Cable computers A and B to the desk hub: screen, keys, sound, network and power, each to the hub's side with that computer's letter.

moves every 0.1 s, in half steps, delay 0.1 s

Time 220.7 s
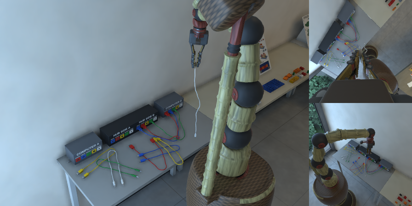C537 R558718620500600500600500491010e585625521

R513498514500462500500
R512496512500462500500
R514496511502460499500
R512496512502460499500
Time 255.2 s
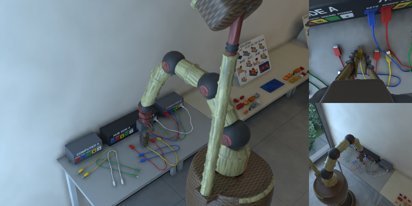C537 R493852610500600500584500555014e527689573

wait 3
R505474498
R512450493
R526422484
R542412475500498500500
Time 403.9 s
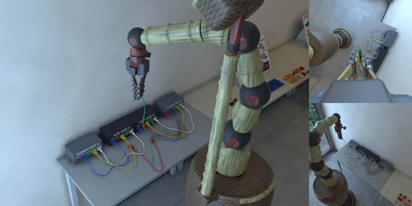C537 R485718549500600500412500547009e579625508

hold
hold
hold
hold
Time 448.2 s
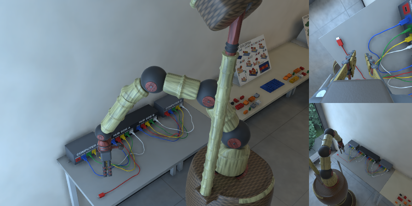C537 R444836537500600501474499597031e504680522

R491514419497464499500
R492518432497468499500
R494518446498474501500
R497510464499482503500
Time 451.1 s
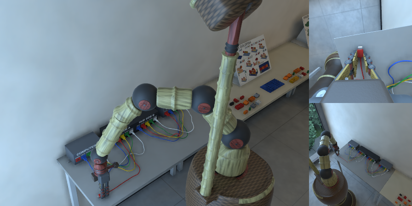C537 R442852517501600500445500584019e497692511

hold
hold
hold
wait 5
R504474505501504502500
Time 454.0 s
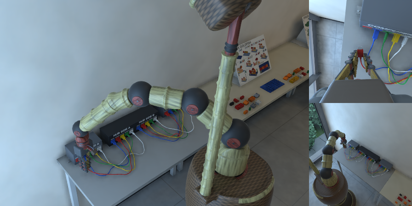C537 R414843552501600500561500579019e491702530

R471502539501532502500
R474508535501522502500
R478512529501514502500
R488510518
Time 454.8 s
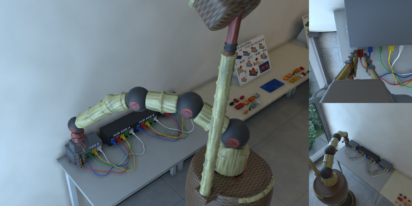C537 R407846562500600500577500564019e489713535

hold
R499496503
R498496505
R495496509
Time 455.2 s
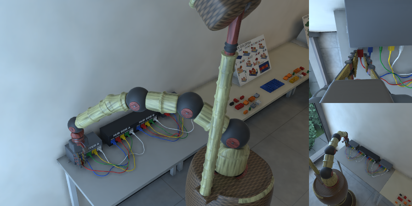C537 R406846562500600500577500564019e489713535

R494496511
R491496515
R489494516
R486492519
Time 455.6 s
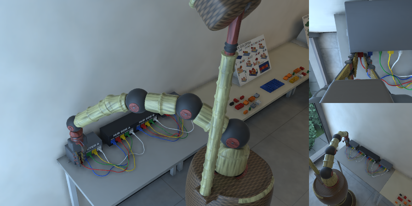C537 R404846564500600500576500564019e488716536

R482492523
R484492522
R488492516
R493494510
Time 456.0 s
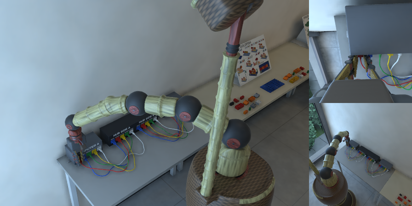C537 R403846565502600498576500565019e487721538

R500494500
R503494497
R507494495
hold
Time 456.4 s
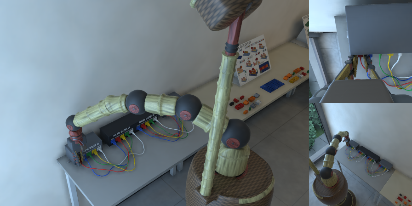C537 R404846565500600500576500565019e488719537

hold
R505494498500500500510
R505494498500500500507
hold
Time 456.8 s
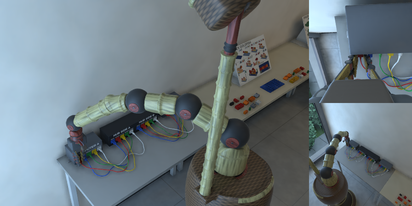C537 R404846565500600500576500565019e488717537

hold
R504492498
R503482501
R506466504500500500494
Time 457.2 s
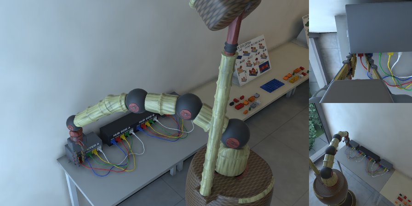C537 R404845565500600500576500565026e488717537

R516456512
R530458519
R537472525
R536488523
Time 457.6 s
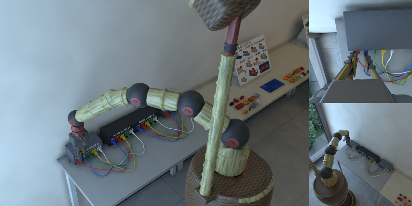C537 R407838568500600500576500565022e490710538

R523496514
hold
R504496498
hold
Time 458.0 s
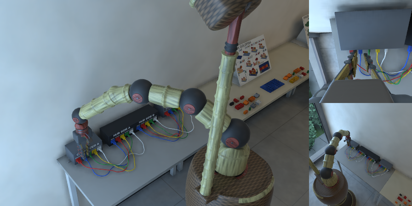C537 R411838570500600500576500565022e492706539

hold
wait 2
R504494500
hold
hold
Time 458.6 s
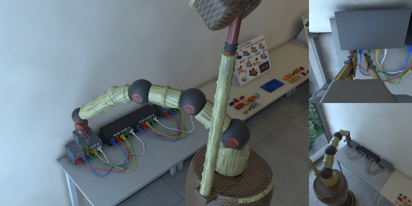C537 R411838570500600500576500565022e492706539

hold
R504516498
R504534498500502500500
R505542498
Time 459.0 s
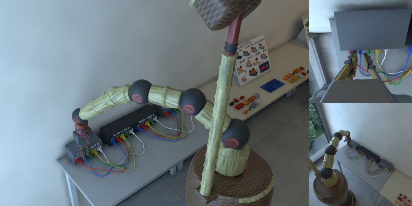C537 R411840570500600500576500565022e492707540

R503530501
R503512501
hold
hold
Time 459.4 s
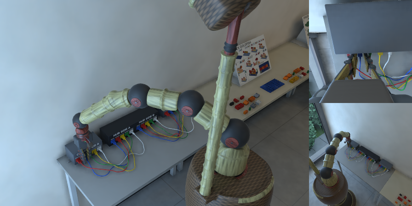C537 R411846570500600500577500564022e491712540

R504496498500500500487
hold
hold
hold
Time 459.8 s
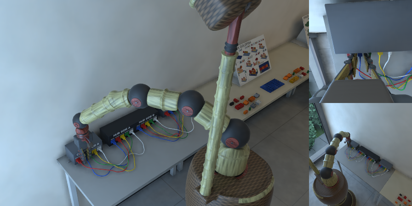C537 R411846570500600500577500564022e491713540

hold
hold
R504494500
hold
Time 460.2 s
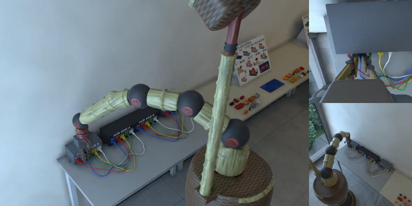C537 R411846570500600500577500564015e491713540

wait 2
R499494507
R493492514500500500500
R487490521497500499500
R483490525497500499500
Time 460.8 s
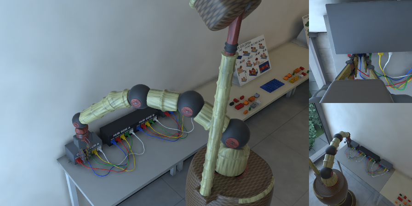C537 R411846570501600499576500565015e490714540

R484492522504500505500
R486494519514502511500
R488492516511502510500
R489490516504500505500
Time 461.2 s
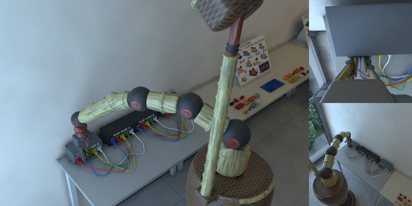C537 R410846571502600498576500565015e490716541

R497490508
R504494498503502503500
R507494497
hold
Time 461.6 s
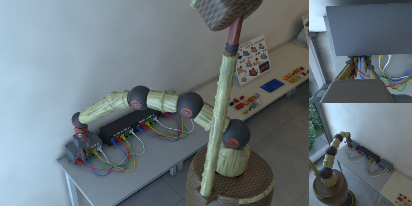C537 R410846571501600499576500565015e490715541

hold
R506494499
R506496499
hold
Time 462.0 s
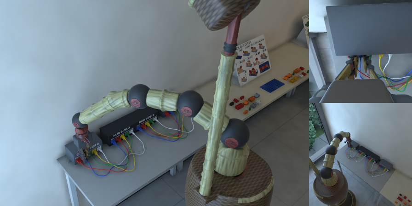C537 R410846571500600500576500565015e490713541

hold
R506496499500502500510
R505496498500502500506
hold
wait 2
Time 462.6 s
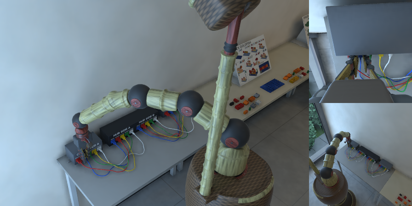C537 R410846571500600500577500564016e490713540

hold
R503486501
R503470501
R509452505
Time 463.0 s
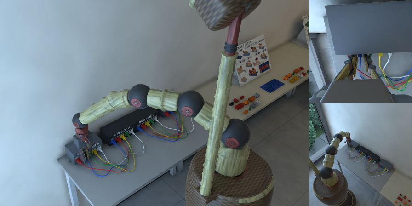C537 R411846571500600500577500564021e490713540

R521444508
R538450516
R549462522
R550476524
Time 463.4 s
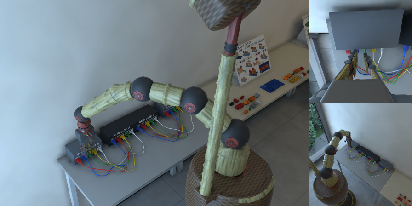C537 R415836573500600500577500564021e493704541

R541486519
R527490512
hold
R506496499
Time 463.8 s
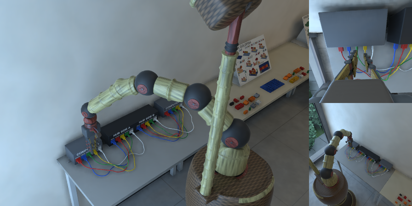C537 R422834577500600500577500564021e497698543

hold
hold
R522496515
R540496533
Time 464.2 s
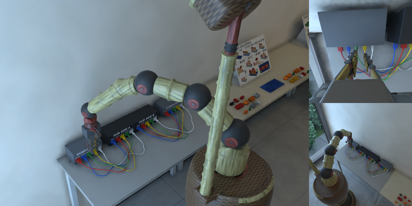C537 R422834577500600500577500564021e497697543

R564496551
R573494562
R582496569
R584498572
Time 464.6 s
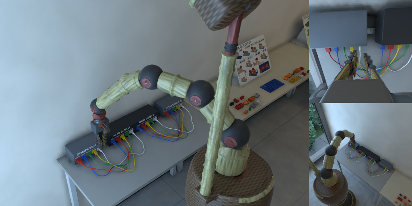C537 R434834587500600500577500564021e502694549

R586498572
R586498572
R586496572
R586496572
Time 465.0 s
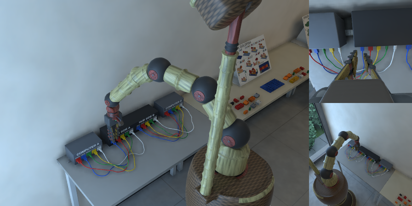C537 R449834600500600499577501564021e511690558

R586498572
R586498572
R586498572
R585498570502498499500
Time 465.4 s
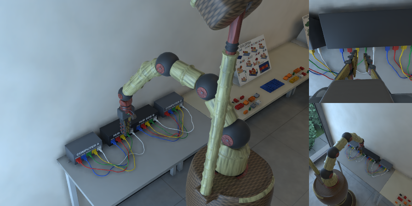C537 R467834617500600499577501564021e520688566

R580504568
R573508562
R561512550
R547510538
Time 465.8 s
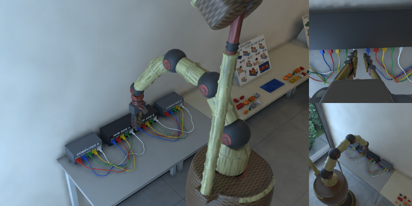C537 R483836630499600500576501565021e528688575

R527504521
R511500506
hold
hold
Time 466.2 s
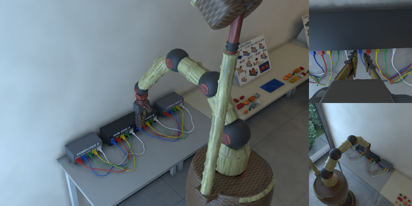C537 R487838634500600500576500565021e531689578

hold
hold
R502498499
hold
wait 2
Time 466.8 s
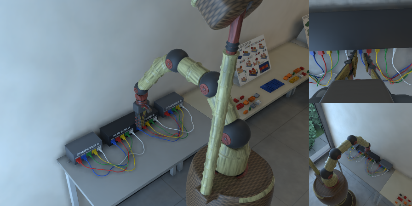C537 R487838634500600500576500565021e531689578

R504516498
R504534498
R504542498
R501528502
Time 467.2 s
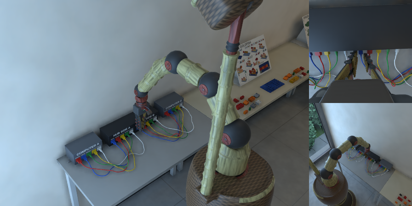C537 R487843633500600500576500565021e530692579

R502514499
hold
hold
R504496498500500500488
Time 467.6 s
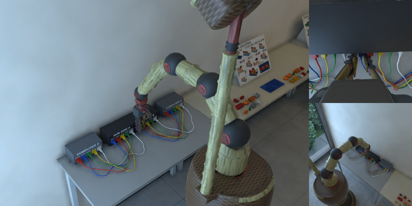C537 R487846634500600500576500565021e529695580

hold
hold
hold
hold
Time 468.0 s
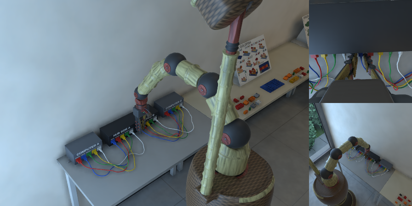C537 R487846634500600500576500565021e529695580

hold
hold
hold
hold
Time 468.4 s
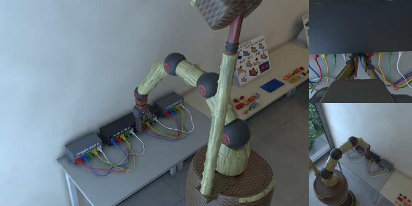C537 R487846634500600500576500565015e529695580

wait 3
R496494506
R491492515
R485492522497500499500
R483490525497502497500
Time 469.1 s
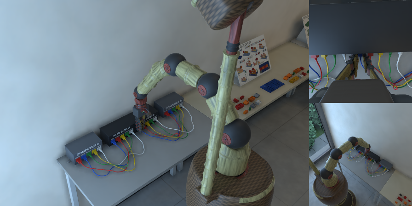C537 R487846634501600499576500565015e529696580

R484492522506502504500
R485494520516502511500
R485492520514500511500
R486490519504500505500
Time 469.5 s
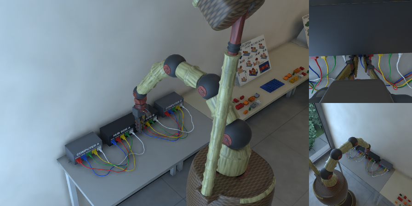C537 R486846634501600500576500565015e528698581

R494492511
R501494502503502503500
R502494499
R502494499
